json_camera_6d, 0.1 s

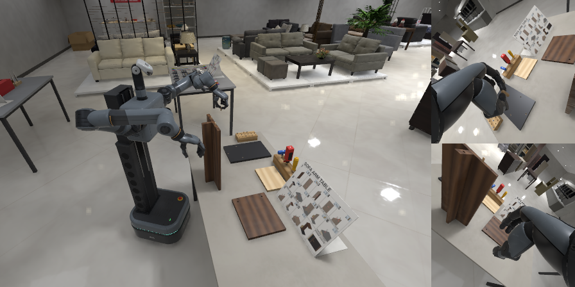R -113 50 1083, 4 83 55, 93 -23 28, 45, tips 17 16 124, 26 78 124, 6 78 124, -15 78 121. L 40 -235 1479, 1 83 56, -97 -14 21, 0, tips 17 -36 107, 25 -54 109, 6 -45 66, -13 -42 59. Base. Camera 1799, -1 -83 -56
{"right": {"position": [-0.113, 0.050, 1.083], "rotation": [-0.359, -0.502, 0.787, 0.933, -0.225, 0.282], "gripper": 0.045, "thumb": [0.017, 0.016, 0.124], "index": [0.026, 0.078, 0.124], "middle": [0.006, 0.078, 0.124], "ring": [-0.015, 0.078, 0.121]}, "left": {"position": [0.040, -0.235, 1.479], "rotation": [-0.254, 0.542, -0.801, -0.967, -0.137, 0.214], "gripper": 0.000, "thumb": [0.017, -0.036, 0.107], "index": [0.025, -0.054, 0.109], "middle": [0.006, -0.045, 0.066], "ring": [-0.013, -0.042, 0.059]}, "base": [0.000, 0.000, 0.000]}

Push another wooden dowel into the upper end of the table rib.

{"right": {"position": [-0.113, 0.050, 1.083], "rotation": [-0.359, -0.503, 0.786, 0.933, -0.225, 0.282], "gripper": 0.045, "thumb": [0.017, 0.015, 0.124], "index": [0.027, 0.077, 0.124], "middle": [0.006, 0.078, 0.124], "ring": [-0.015, 0.078, 0.121]}, "left": {"position": [0.021, -0.219, 1.433], "rotation": [-0.271, 0.540, -0.797, -0.963, -0.146, 0.228], "gripper": 0.000, "thumb": [0.018, -0.040, 0.105], "index": [0.025, -0.051, 0.108], "middle": [0.006, -0.045, 0.066], "ring": [-0.013, -0.042, 0.059]}, "base": [0.000, 0.000, 0.000]}
